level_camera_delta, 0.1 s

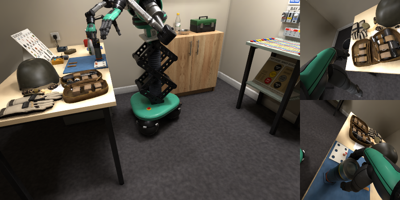R -463 292 1480, 0 100 0, 16 0 -99, 66, tips 15 6 124, 23 87 126, 6 88 126, -10 40 66, -21 39 59. L -229 175 1039, 0 100 -1, 69 1 73, 96, tips 15 12 123, 21 -106 124, 4 -106 125, -12 -107 122, -28 -104 102. Base. Camera 1207, -3 51 86, 100 5 0

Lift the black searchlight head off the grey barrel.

R501500499499539500501t500500500i500501500m500501500r500500500l500500500 L500500499 B500500500
